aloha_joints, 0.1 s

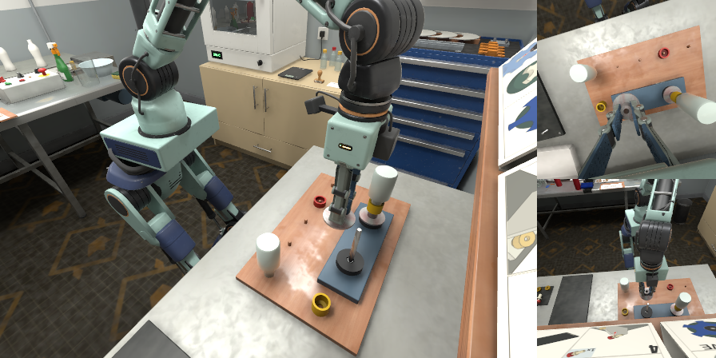R joints -4 38 -30 81 20 67 -20, 573 -151 179, 0 0 -100, 16 99 0, 20. Torso joints 329. Camera 602 -504 517, -34 70 -63, 91 42 -2
[-0.069, 0.666, -0.528, 1.407, 0.344, 1.163, -0.346, 0.14, 0.329]

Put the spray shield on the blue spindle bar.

[-0.031, 0.750, -0.510, 1.233, 0.359, 1.247, -0.319, 0.12, 0.329]
